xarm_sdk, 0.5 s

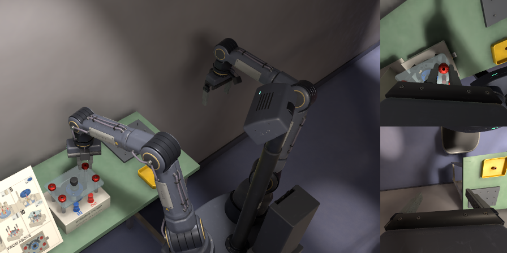R 396 -243 256, 0 0 -100, 0 100 0, 110. L 477 305 152, 0 -1 -100, -49 -87 1, 24. Base. Camera -464 889 1479, 46 -54 -71, -67 -73 12
right.set_servo_cartesian([396.0, -243.1, 256.4, -180.0, -0.1, 179.9])
right.set_gripper_position(850)
left.set_servo_cartesian([476.8, 305.3, 151.7, 179.6, -0.1, -29.6])
left.set_gripper_position(189)
base.move(0.0, 0.0, 0.0)

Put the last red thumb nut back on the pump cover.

right.set_servo_cartesian([396.2, -243.1, 256.3, -179.9, -0.1, 179.9])
left.set_servo_cartesian([476.7, 305.4, 145.8, 179.8, -0.2, -35.9])
left.set_gripper_position(3)
base.move(0.0, -0.1, 0.0)
